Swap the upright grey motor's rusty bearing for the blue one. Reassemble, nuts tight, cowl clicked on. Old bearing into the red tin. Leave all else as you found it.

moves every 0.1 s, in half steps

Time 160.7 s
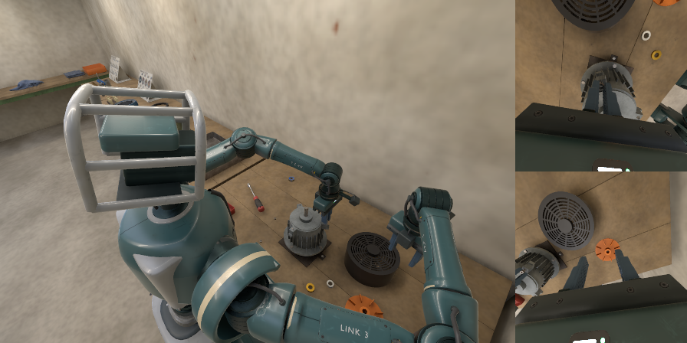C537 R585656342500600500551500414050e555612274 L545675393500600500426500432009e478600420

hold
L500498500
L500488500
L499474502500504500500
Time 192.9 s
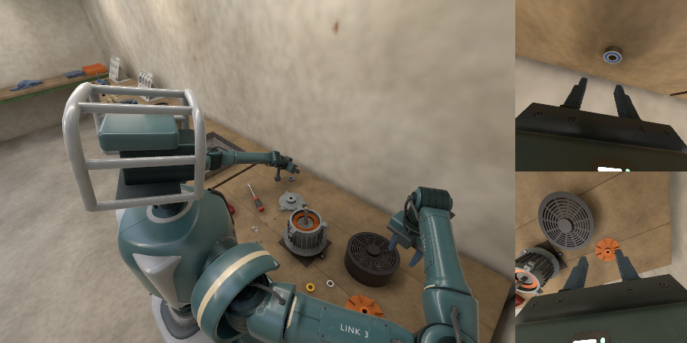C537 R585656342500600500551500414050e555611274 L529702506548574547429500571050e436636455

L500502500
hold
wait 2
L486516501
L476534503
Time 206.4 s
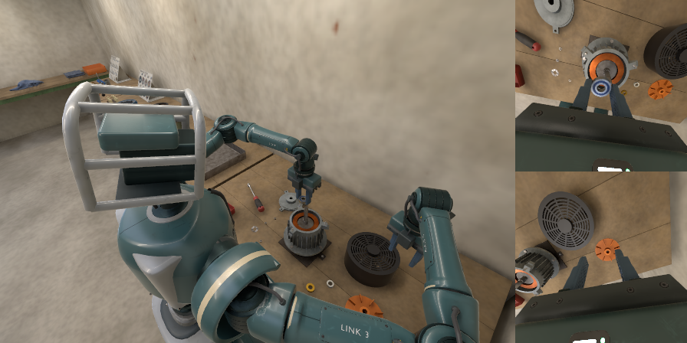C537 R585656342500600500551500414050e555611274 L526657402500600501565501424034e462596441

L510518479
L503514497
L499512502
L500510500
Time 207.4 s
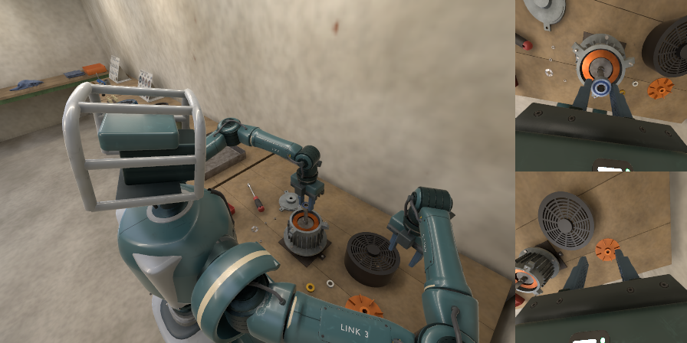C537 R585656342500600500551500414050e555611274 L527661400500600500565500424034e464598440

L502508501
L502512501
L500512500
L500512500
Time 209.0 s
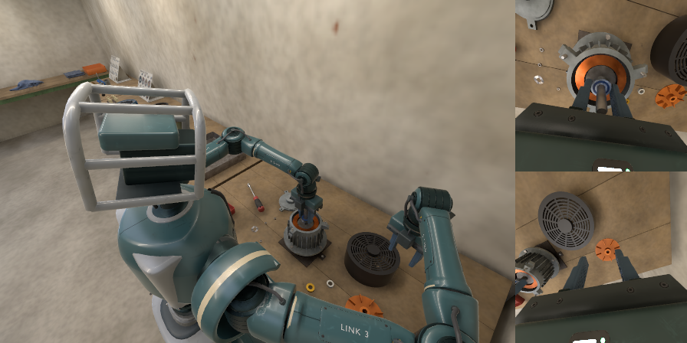C537 R585656342500600500551500414050e555611274 L527678400500600500564500423034e465608440

hold
hold
hold
L500500500
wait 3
L500500500500500500515
hold
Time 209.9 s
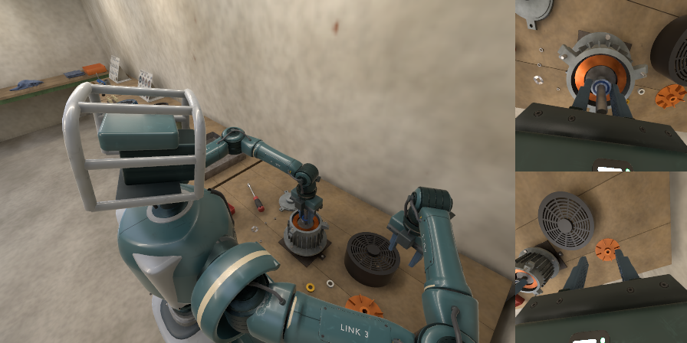C537 R585656342500600500551500414050e555611274 L527678400500600500564500423037e465608440

hold
hold
L500490500
L500466500
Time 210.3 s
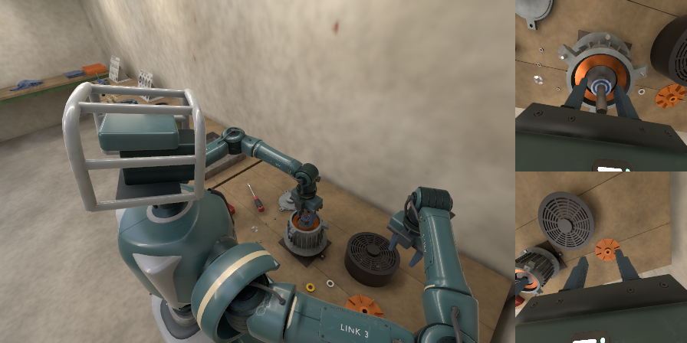C537 R585656342500600500551500414050e555611274 L527678400500600500564500423049e465607440

L500440500
L500420500
L496408502
L486398504
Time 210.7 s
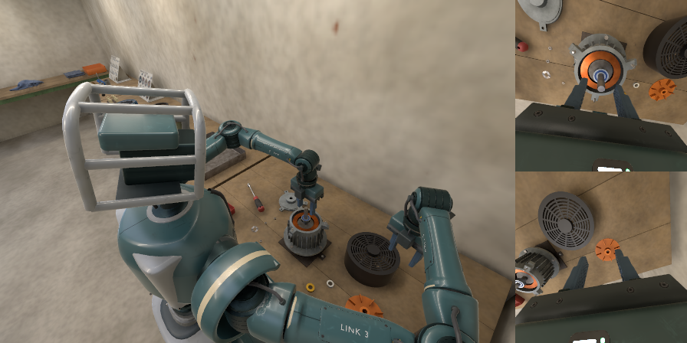C537 R585656342500600500551500414050e555611274 L527663400501600500564499423049e464600440

L470408511
L449444520
L429492529
L415536536
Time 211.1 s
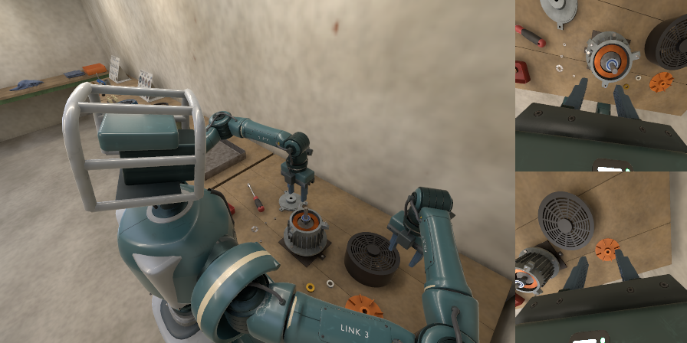C537 R585656342500600500551500414050e555611274 L518650404501600500564499423049e455594446

L410568539e429522553
L412586536
L418592533
L422596531
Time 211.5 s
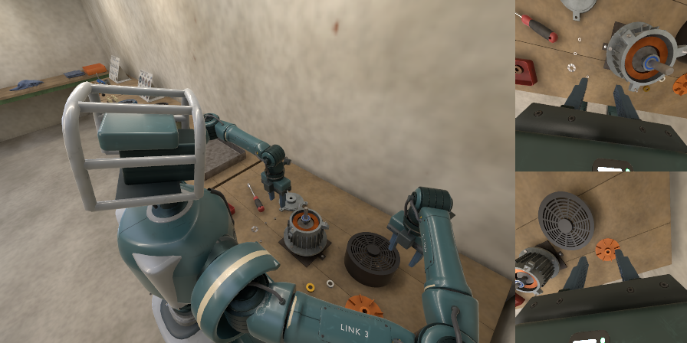C537 R585656342500600500551500414050e555611274 L500667411501600499564499423049e440600457

L425600531
L429602529
L433604527
L436606527
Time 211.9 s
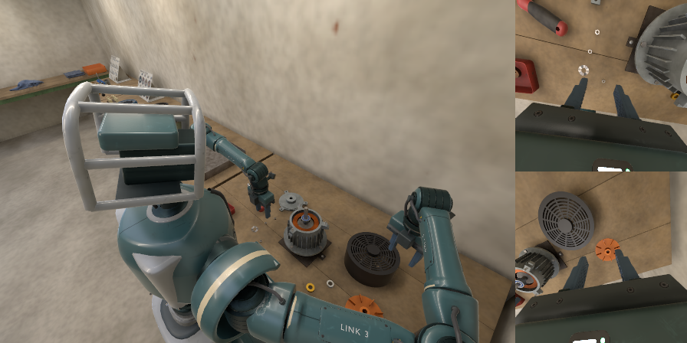C537 R585656342500600500551500414050e555611274 L486685416500600499564499423049e428611462

L443604525e457544508
L452600520e468540504
L466582516
L482550509
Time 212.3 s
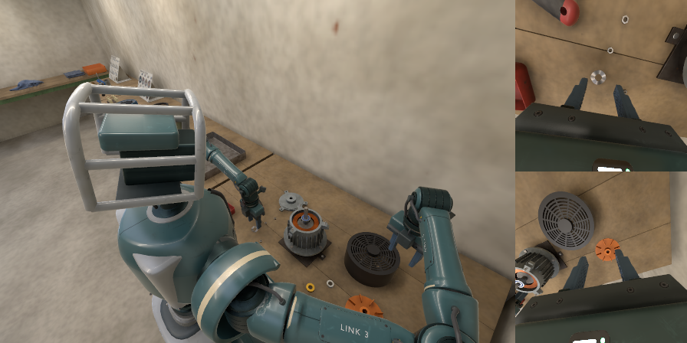C537 R585656342500600500551500414050e555611274 L474708421500600499564500423049e421620463

L496522502
L500512500
L500510500
hold
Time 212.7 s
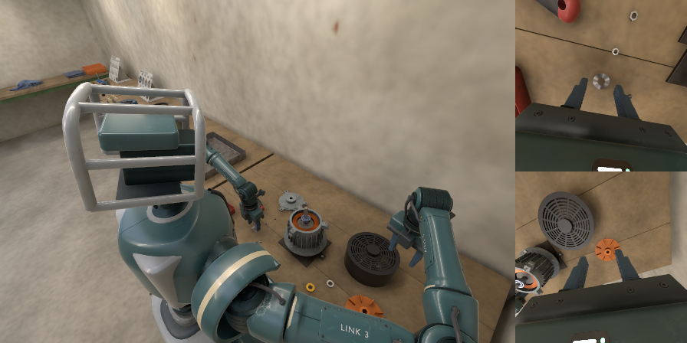C537 R585656342500600500551500414050e555611274 L473712422500600500564500423049e420622463

hold
hold
L503506500
L503514500
L500520500
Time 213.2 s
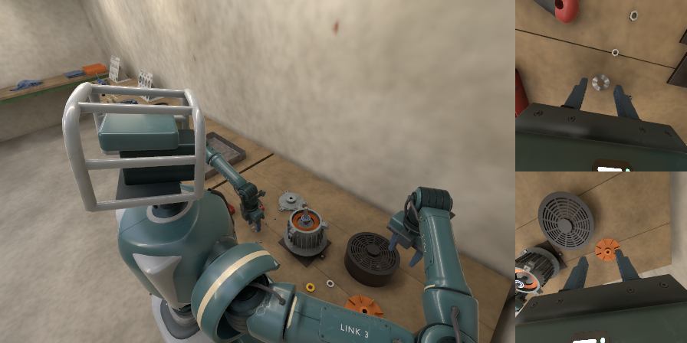C537 R585656342500600500551500414050e555611274 L473713422500600500564500423049e421623463

L500518500
L500514500
L500510500
hold
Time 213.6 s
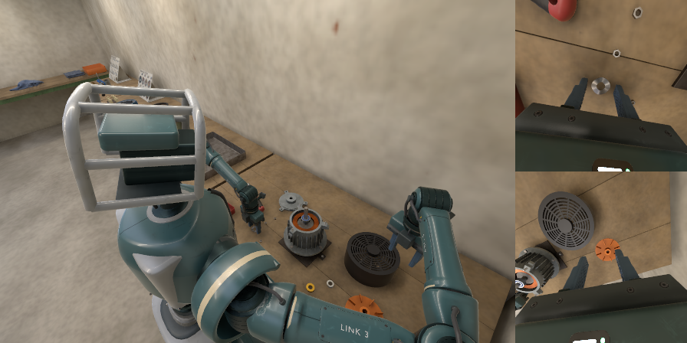C537 R585656342500600500551500414050e555611274 L473716422500600500564500423049e422625462

hold
hold
L500500500500498500479
hold
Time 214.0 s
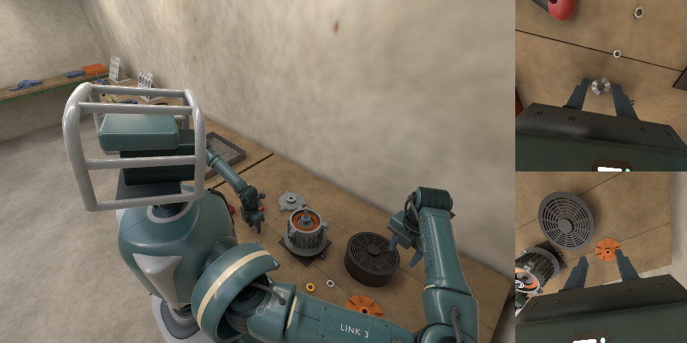C537 R585656342500600500551500414050e555611274 L473717422500600500564500423041e422625462

hold
hold
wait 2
L500494500500500500494
L500484500
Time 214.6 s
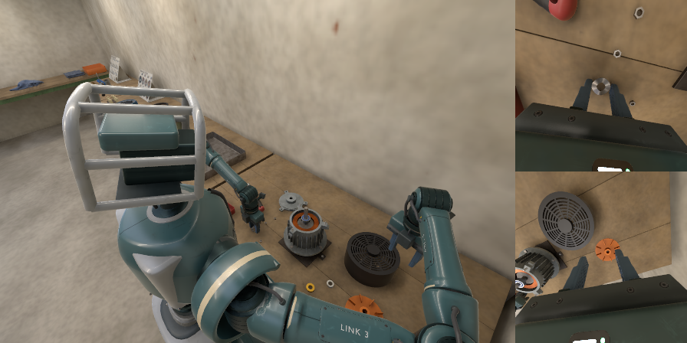C537 R585656342500600500551500414050e555611274 L473716422500600500564500423033e422625463

L507454498
L515414494
L529388488
L542382481e530436499
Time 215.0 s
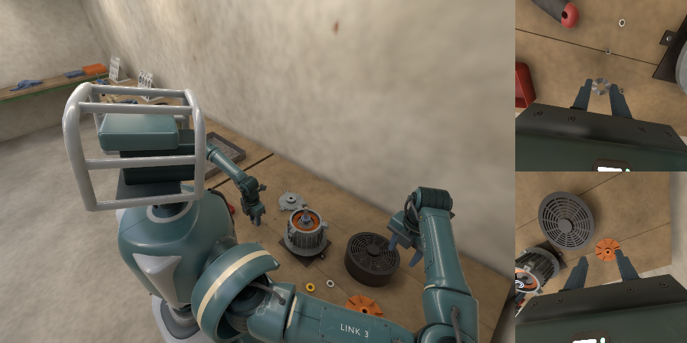C537 R585656342500600500551500414050e555611274 L477701420501600500565499424033e421617463

L560386475
L573390470
L581398466
L588404464
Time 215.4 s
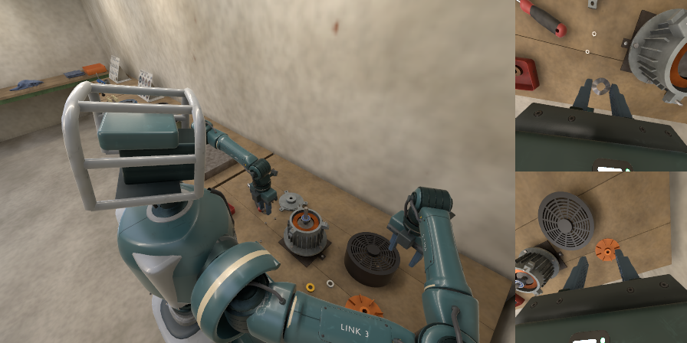C537 R585656342500600500551500414050e555611274 L491678415500600500565500424033e433606460

L595412462
L599418460
L603428459
L610438457
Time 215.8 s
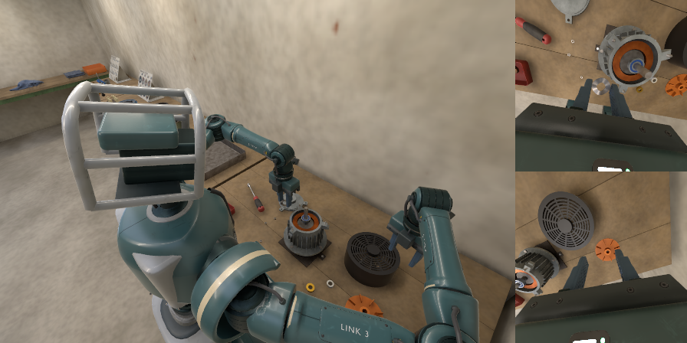C537 R585656342500600500551500414050e555611274 L511661406500600499565500424033e451598451

L599464460
L574500471
L543522484501500498500
L518522494
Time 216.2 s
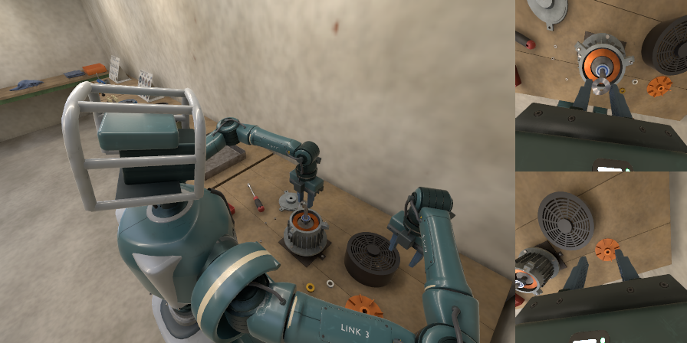C537 R585656342500600500551500414050e555611274 L527658400500600500565500424033e464598440

L504516501
L499514502e500500500
L499510502
L500504500
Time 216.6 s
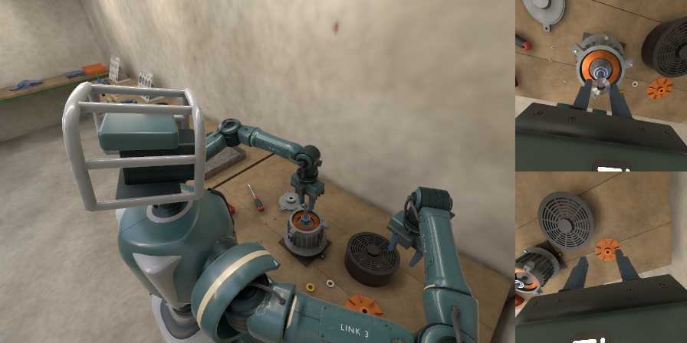C537 R585656342500600500551500414050e555611274 L528661400500600500565500424033e464599440

hold
hold
L500504500
L500508500
L500510500
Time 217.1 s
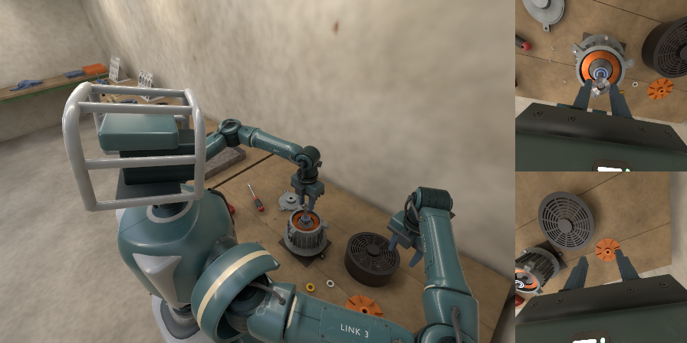C537 R585656342500600500551500414050e555611274 L528662400500600500565500424033e464599440

L500510500
L500512500
L500512500
L500508500
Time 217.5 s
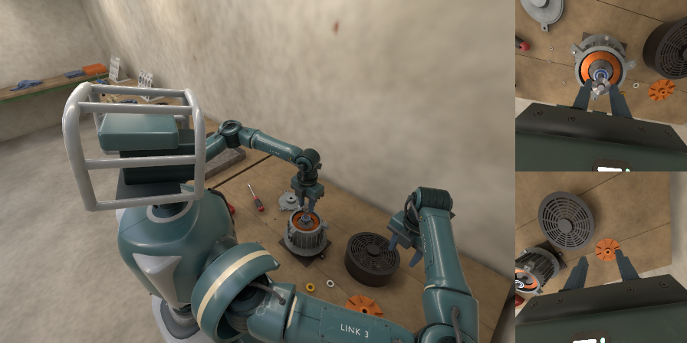C537 R585656342500600500551500414050e555611274 L528664400500600500565500424033e464601440

L500504500
hold
hold
hold
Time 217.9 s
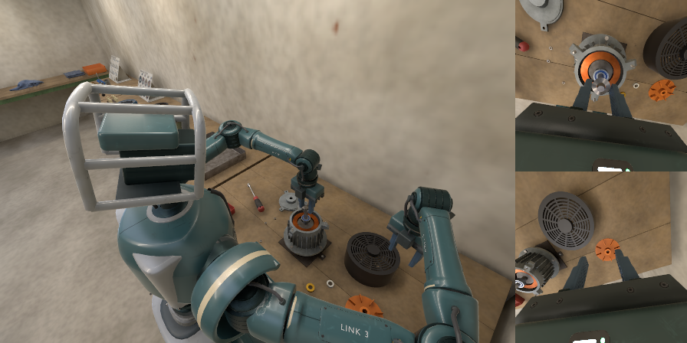C537 R585656342500600500551500414050e555611274 L528665400500600500565500424033e464601440

L500520500
L500542500
L500554500
L500550500
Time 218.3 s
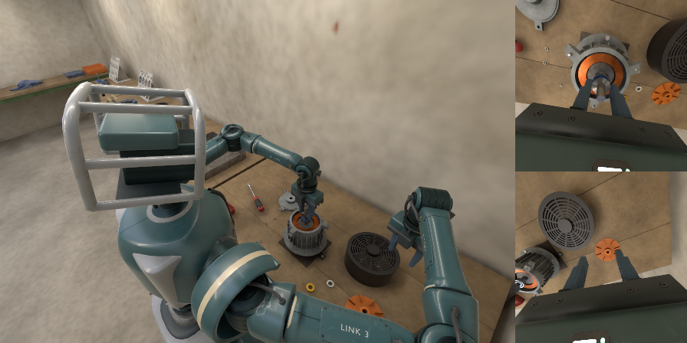C537 R585656342500600500551500414050e555611274 L528673400500600500565500424033e465605440

L500534500
L500518500
hold
hold
L500502500500502500532
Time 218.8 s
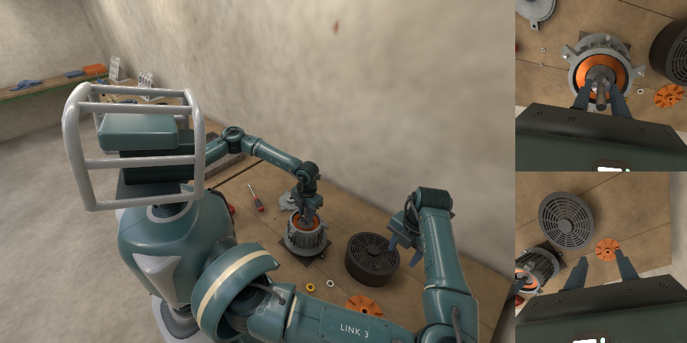C537 R585656342500600500551500414050e555611274 L528676400500600500565500424033e465607440

hold
hold
hold
hold
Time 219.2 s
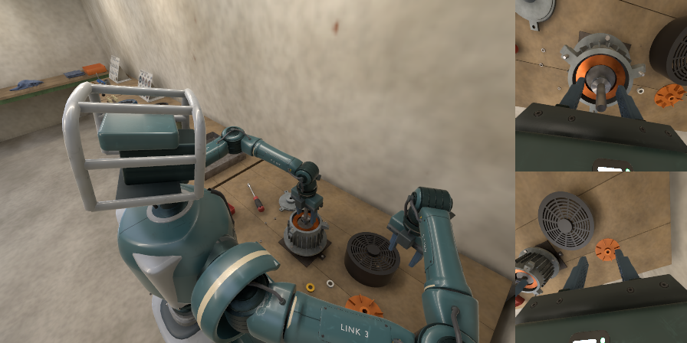C537 R585656342500600500551500414050e555611274 L528676400500600500564500423062e465607440

hold
L500496500
L500478500
L499454502
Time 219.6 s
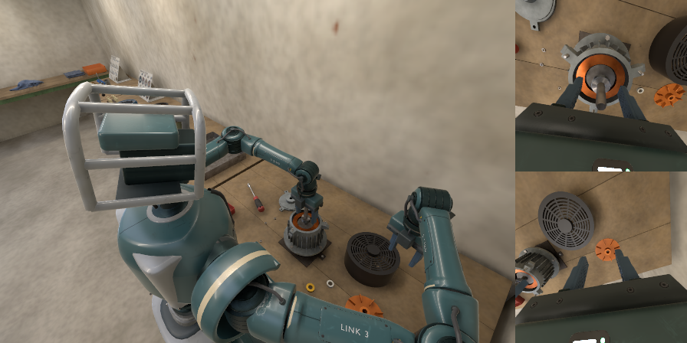C537 R585656342500600500551500414050e555611274 L528675400500600500564500423065e465606440

L499434502
L500420500
L500402500
L499388504500498500500
